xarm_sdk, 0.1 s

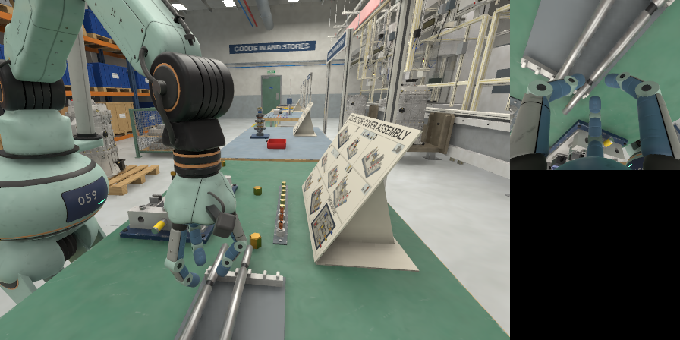R 526 -273 879, -2 0 -100, -99 -11 2, 32, tips 0 -24 147, 20 12 147, -20 12 146. Base. Camera 646 -556 1120, -14 95 -29, 99 14 -2
arm.set_servo_cartesian([526.4, -272.8, 879.3, 178.9, 0.0, -83.5])
arm.set_gripper_position(189)
arm.move_thumb(0.0, -24.0, 146.9)
arm.move_index(20.4, 12.0, 146.5)
arm.move_middle(-20.4, 12.0, 146.2)
base.move(0.0, 0.0, 0.0)

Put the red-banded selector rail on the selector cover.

arm.set_servo_cartesian([552.9, -297.8, 877.3, 179.0, -0.5, -87.0])
arm.set_gripper_position(191)
arm.move_thumb(0.0, -24.3, 147.0)
arm.move_index(20.7, 12.1, 146.6)
arm.move_middle(-20.8, 12.1, 146.3)
base.move(0.0, 0.1, 0.0)
